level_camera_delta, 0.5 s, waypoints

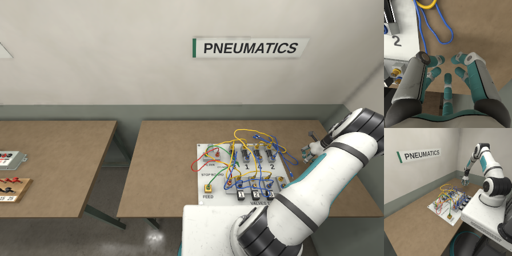R 672 819 445, 0 100 0, 71 0 -71, 32, tips 0 -25 147, 23 -8 147, 14 19 146, -14 20 146, -23 -7 147. Base. Camera 934, 0 77 64, 100 0 0

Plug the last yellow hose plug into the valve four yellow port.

R497513488500499500501t500500500i500500500m500500500r500500500l499500500
